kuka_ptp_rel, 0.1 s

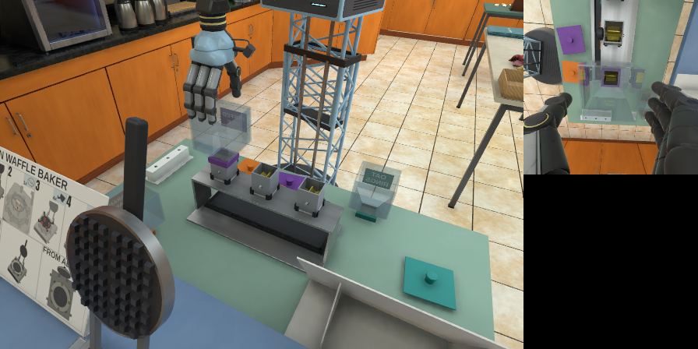R joints -34 43 -20 110 28 32 -21, 648 198 390, -1 1 -100, 96 27 -1, 135, tips 0 -81 176, 30 77 179, 0 77 178, -30 77 178. Torso joints 784. Camera 1123 800 732, -58 -54 -61, -69 72 2

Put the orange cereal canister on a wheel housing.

PTP_REL {A1 0.62, A2 -0.13, A3 0.34, A4 -0.59, A5 -0.95, A6 0.49, A7 -1.67}
GRIP(135.3)
SET_thumb({thumb_x 0.0, thumb_y -1.2, thumb_z 0.2})
